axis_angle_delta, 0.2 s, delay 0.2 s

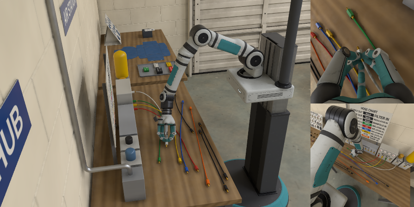R 606 183 31, 13 58 -81, -17 -79 -59, 7, tips 0 -12 141, 10 -4 142, 8 7 142, -9 8 142, -12 -5 142. Base. Camera 804 1659 1118, -9 -87 -49, -99 13 -5

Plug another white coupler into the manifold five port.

position: 0.1 -0.7 3.6; rotation: -0.85 0.02 -0.53 5.4; gripper: 1.5; thumb: 0.0 1.7 -1.3; index: -2.9 1.0 -2.6; middle: -2.1 -2.4 -2.6; ring: 2.0 -2.3 -2.6; little: 2.9 1.0 -2.6
base: 0.0 0.0 0.0
